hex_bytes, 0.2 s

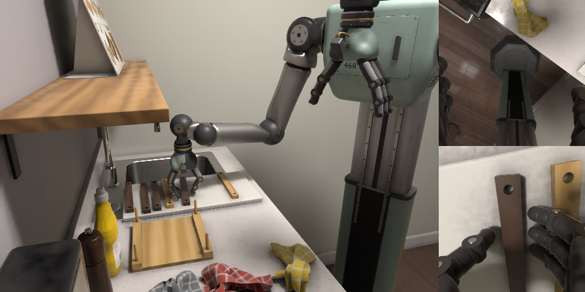R -124 512 986, 0 100 -1, -98 0 -17, 35, tips 0 -27 145, 23 26 147, 0 26 147, -23 26 147. L 266 138 657, 0 100 0, -70 0 71, 126, tips 0 76 145, 23 -74 147, 0 -74 147, -23 -74 147. Base. Camera 1465, 0 33 94, 100 1 0

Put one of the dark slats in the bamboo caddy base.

7FF80283E800800800B77800800800800800800800800800800800800800800800800800800000800800800800800800800800800800800800800800800
